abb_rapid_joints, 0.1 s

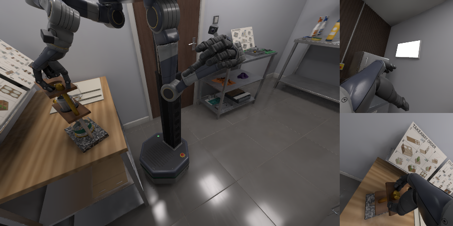R joints -5 107 -105 85 75 -93 116, 483 45 1178, 0 -1 -100, 88 -48 1, 43, tips 19 19 124, 23 78 125, 7 76 125, -10 40 66, -21 39 59. L joints 88 11 20 113 101 -93 -10, 239 479 1280, 92 -28 -26, -38 -63 -67, 96, tips 15 12 123, 21 -106 124, 4 -106 125, -13 -107 122, -28 -104 102. Torso joints 744. Base. Camera 497 667 1385, -53 -58 -62, -71 70 -5
T_ROB_R: MoveAbsJ [-4.5,107.2,-105.4,84.6,75.2,-93.2,116.4], vmax, fine, tool0;
T_ROB_R: g_MoveTo 43.2;
T_ROB_R: Set_thumb [19.5,18.9,124.4];
T_ROB_R: Set_index [23.3,78.2,125.0];
T_ROB_R: Set_middle [6.5,76.0,124.9];
T_ROB_R: Set_ring [-9.8,40.2,66.2];
T_ROB_R: Set_little [-21.1,39.4,58.9];
T_ROB_L: MoveAbsJ [88.4,11.0,19.5,112.8,101.3,-92.6,-10.4], vmax, fine, tool0;
T_ROB_L: g_MoveTo 96.0;
T_ROB_L: Set_thumb [15.0,12.0,123.1];
T_ROB_L: Set_index [21.1,-105.7,124.2];
T_ROB_L: Set_middle [4.0,-106.2,125.3];
T_ROB_L: Set_ring [-12.5,-106.9,121.5];
T_ROB_L: Set_little [-28.1,-104.4,102.2];
Set_torso [744.4];
Set_base [0.0,0.0,0.0];

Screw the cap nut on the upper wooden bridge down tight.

T_ROB_R: MoveAbsJ [2.0,108.4,-104.5,92.0,71.4,-83.6,105.6], vmax, fine, tool0;
T_ROB_R: g_MoveTo 11.4;
T_ROB_R: Set_thumb [17.1,42.6,118.9];
T_ROB_R: Set_index [22.7,66.8,123.6];
T_ROB_R: Set_middle [5.5,65.2,122.3];
T_ROB_R: Set_ring [-9.8,40.2,63.9];
T_ROB_R: Set_little [-21.1,39.4,55.8];
T_ROB_L: MoveAbsJ [88.4,10.9,19.6,113.1,101.4,-92.6,-10.4], vmax, fine, tool0;
Set_base [0.0,0.1,0.0];
